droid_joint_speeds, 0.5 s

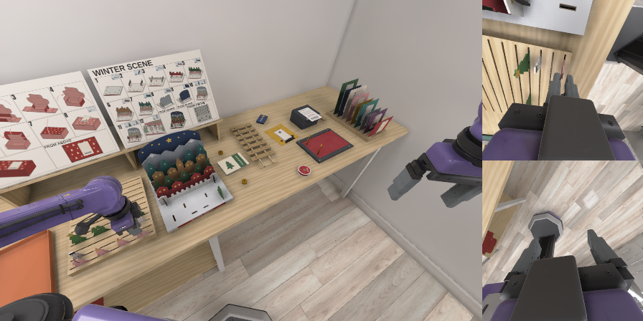R joints 170 65 29 118 -22 -114 75, 400 -320 360, 0 0 -100, 0 -100 0, 94. L joints 58 100 99 130 -78 -82 5, 333 395 83, 0 0 -100, -78 -62 0, 13. Torso joints 787. Base. Camera 128 13 702, 67 11 -74, 16 -99 0

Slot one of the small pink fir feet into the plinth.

[0.01, 0.00, 0.00, 0.00, 0.00, 0.00, 0.00, 0.00, -0.05, -0.11, -0.12, -0.10, -0.17, 0.14, -0.03, 0.87, 0.000, 0.000, 0.000, 0.000]
